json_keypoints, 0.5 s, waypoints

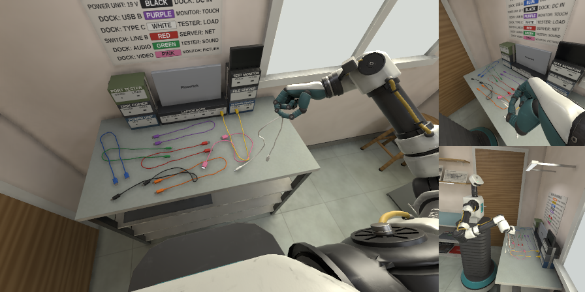R 409 -291 1117, -32 57 -76, 87 49 0, 0, tips 17 39 107, 20 48 107, 7 44 63, -10 43 56, -22 42 51. Base. Head -13 52. Camera 69 -22 1490, 58 -13 -80, -22 -98 0
{"arm": {"points": [448.1, -359.1, 1207.5, 400.6, -295.7, 1116.8, 418.0, -285.8, 1116.8], "thumb": [17.0, 38.7, 107.2], "index": [19.8, 47.7, 107.4], "middle": [6.9, 44.5, 62.8], "ring": [-10.5, 43.3, 56.1], "little": [-21.9, 41.8, 50.9]}, "base": [0.0, 0.0, 0.000], "head": [-0.222, 0.915]}

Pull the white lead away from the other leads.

{"arm": {"points": [438.2, -420.1, 1130.6, 397.9, -364.6, 1031.6, 416.1, -355.2, 1031.6], "thumb": [20.6, 60.5, 91.2], "index": [24.6, 29.1, 90.9], "middle": [6.9, 44.5, 63.2], "ring": [-10.7, 43.5, 56.0], "little": [-21.6, 41.9, 50.9]}, "head": [-0.223, 0.914]}
